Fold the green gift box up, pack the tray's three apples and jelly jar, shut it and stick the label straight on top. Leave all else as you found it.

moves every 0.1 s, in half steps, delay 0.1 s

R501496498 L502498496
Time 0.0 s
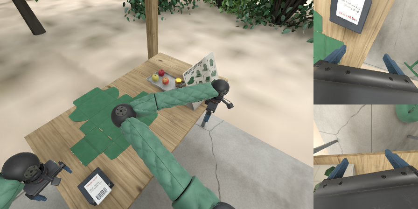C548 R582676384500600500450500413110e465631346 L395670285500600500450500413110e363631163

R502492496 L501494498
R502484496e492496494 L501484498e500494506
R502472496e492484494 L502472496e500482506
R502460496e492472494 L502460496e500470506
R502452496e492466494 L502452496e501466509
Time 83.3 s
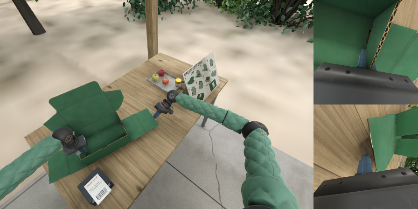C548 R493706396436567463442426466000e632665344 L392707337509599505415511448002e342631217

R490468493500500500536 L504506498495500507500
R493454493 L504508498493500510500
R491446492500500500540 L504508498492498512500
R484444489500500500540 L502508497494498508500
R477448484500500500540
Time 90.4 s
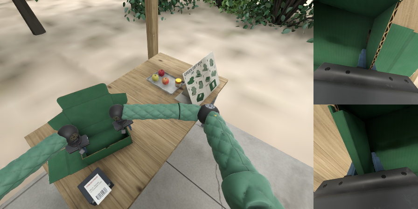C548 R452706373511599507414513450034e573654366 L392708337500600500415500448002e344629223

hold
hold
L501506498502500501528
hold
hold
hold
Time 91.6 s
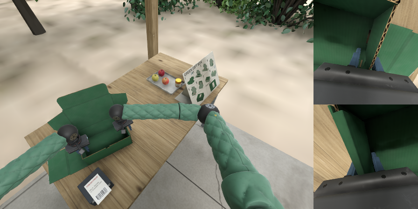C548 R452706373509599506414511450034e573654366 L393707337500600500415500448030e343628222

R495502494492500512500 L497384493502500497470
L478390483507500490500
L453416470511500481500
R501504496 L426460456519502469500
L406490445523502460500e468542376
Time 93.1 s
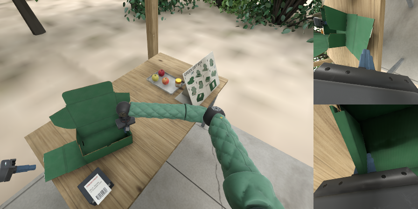C548 R450706372491600495414490449009e582657364 L343690309564568537442574466000e334640165

L501530498
L503504499
hold
L503498499500500500500
L506500502
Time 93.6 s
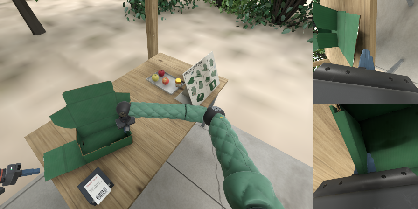C548 R450706372491599495414490450009e582657364 L342702308564567537442574466000e335643165

L516508509
L528514516
L539516522
L540510523
L534502518
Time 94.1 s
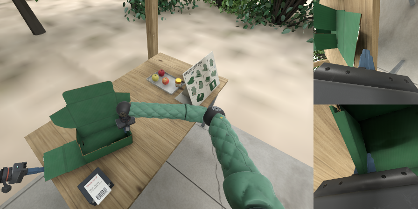C548 R450706372491599495414490450009e582657364 L347705312564567537442574466000e335646168

R501502498498500499500 L525492513500500500510
R501502498501500496500 L516478509500502500506e500496522
R499502497503500492500 L513464506502502501536e498488518
R496504495505500489500 L515452506
R498504496505500489500 L515444506500500500540
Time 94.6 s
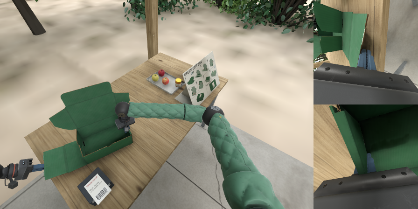C548 R451706372495600498414494450009e580657365 L352702315565567537442574467003e335644170

R498502496502500494500 L522444510500500500540
L529450515500500500540
L535454519500500500540
L543462522501500498527
L546470524502500497500e502500533
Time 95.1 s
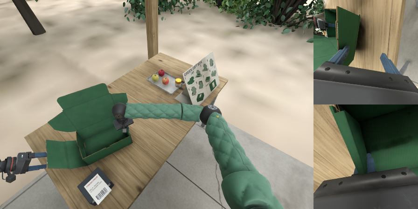C548 R450706372500600501414500450009e577656365 L358689319565567537442575467103e334641172

L550476527505500493500e502504536
L551480528505500493500
L551486528503500492500
L553488529505500493500
L556494529506500492500
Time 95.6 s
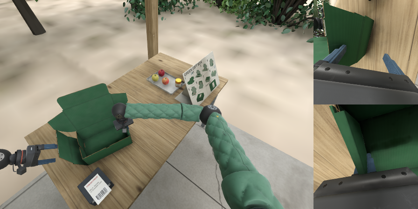C548 R450706372500600501414501450009e576656365 L371683326568562540447579469110e335641177

L556496529506500492500
R504502498 L555498530506500492500e509520543
L555500530505500493500
L551502528505500493489
L548504526505500493500
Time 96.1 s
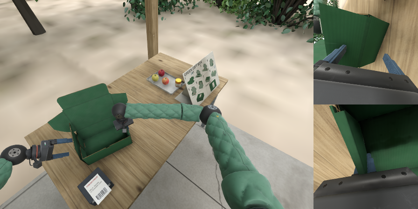C548 R450706372500600501414500450009e577656365 L385683334573554542453584473110e336646184

L541508521502500497484
L536516518497500505500
L529522515490500515493
L522526510486500524500e500468549
L514528505483500532486
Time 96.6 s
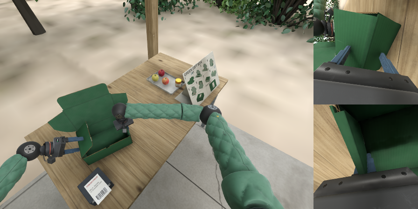C548 R450706372500600501414501449009e577656365 L394686339573554542453584473087e338648191

L508522503481500535500
L501520498478500539484
L498516496480500537500
L498512496478500536490
L495512494478500536486e511456561
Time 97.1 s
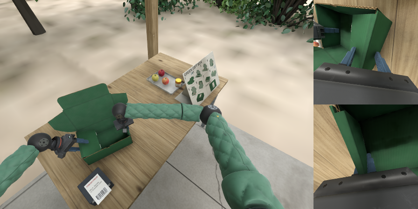C548 R450706372500600501414500450009e577656365 L396693340550581530430559460057e337635202

L493508495482500534488e513456560
L493506495485500529500
L496504495489500519500
L496502495493500510500
hold
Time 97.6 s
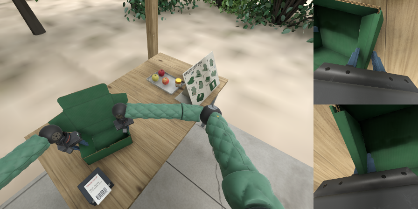C548 R450706372500600501414500450009e577656365 L395695339527595516418531452036e339624212

hold
L501504498495500507511
L504508501491500516500
L508512503486502524500
L508514503482500529508
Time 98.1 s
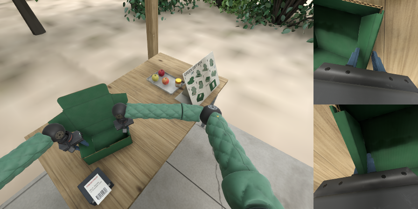C548 R450706372500600501414500450009e577656365 L395696340522597513416526452037e340622215

L509520504486500527500
L509524504488500521500e526494557
L506524502494500513500e521502544
L503520499498500506489e511508522
L496514495
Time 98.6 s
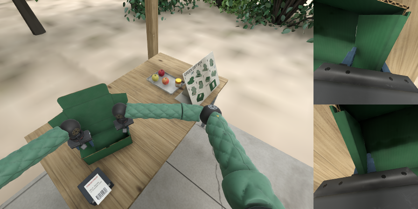C548 R450706372500600501414500450009e577655365 L397701341501600501413501450054e345618228

L492502494500500500472
L493498493
L496498492500502500490
L493498493501502498490
L491500492501500498490
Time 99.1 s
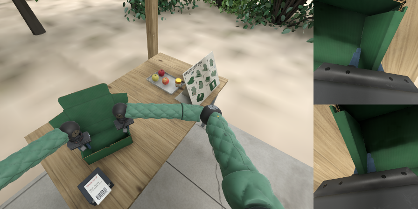C548 R451706372500600501414501450009e577656365 L395704340500600501413501450029e345619226

L491500492501500498490
L491500492501500498490
L490500493501500496490
L492500494499500497490
L495500494497500505491
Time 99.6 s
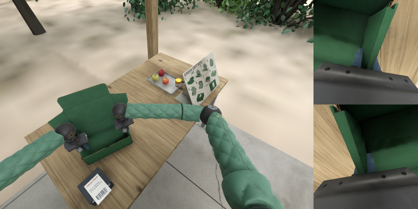C548 R450706372500600501414500450009e577656365 L393704339505600503414506450020e343620222

L496500495494500513492
L498500496494500513493
L499500497495500507494
L501500498499502502495
L501500498500502500495
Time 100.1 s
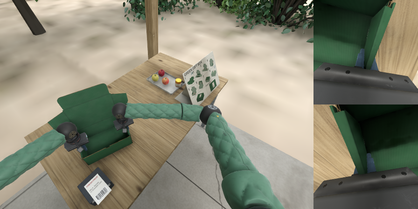C548 R450706372500600501414500450009e577656365 L392704338500600500414500450009e344619224

L501500498500500500495
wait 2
L503508499500500500508
L503514499
L501522498
L501524498500502500525
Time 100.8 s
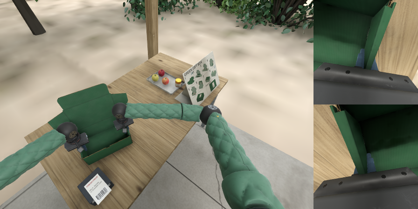C548 R450706372500600500414500450009e576656365 L392704338500600500414500450010e344619225

L501520498
hold
hold
hold
L496516495495500507500
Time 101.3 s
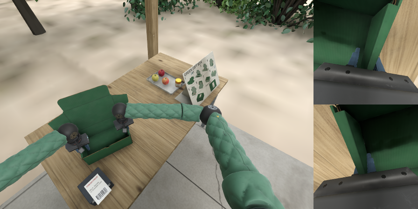C548 R450706372500600500414500450009e576656365 L392706338500600500413500450035e344620225

L491522492491500513500e514500529
L490528490490500515500e516500533
L490532490490500515500
L493532493492500512500
hold
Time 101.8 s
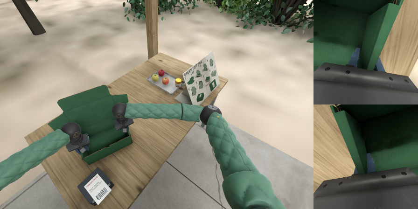C548 R450706372500600500414500450009e576656365 L390706337490599495414489451035e346617229

hold
L499500494
L499464494
Re493502500 L501414498e501460503
L499374497500502500500e497440493
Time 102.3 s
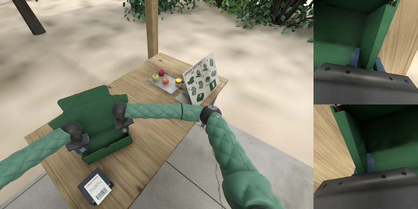C548 R450706372500600500414500449009e576656365 L390704337488599493414487451035e346616229

L492362497504512498500e494442484
R501502498 L481374499511524495500e489456470
R492502509501498498500 L461394504518540491500e481472453
R478502519 L449424507523556487500
R462502530500496500500 L441440508526564487500
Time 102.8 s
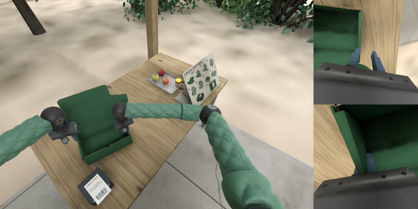C548 R450706372500600500414500449009e576655365 L387674338490600500408491462035e342601219

R454502539500496500500 L442448506526564486500
R452502542500496500500 L447448507527564485500
R456502540500496500500 L449446507527562485500e487528459
R463502536500496500500 L448442505527564485500e491524467
R473502525e452500499 L452444503526562486500
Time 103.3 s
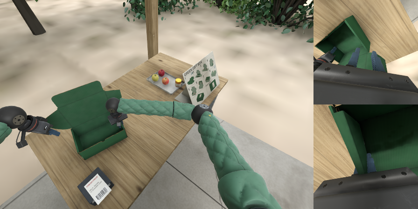C548 R438706383500600500416500445009e564654366 L370657340515595527404508526035e336606201

R484502516 L449444504526564486500
R495502507500500500500 L447442510529564486500
L440460531525556488500
L430466556520546489500
L442486567512528493500
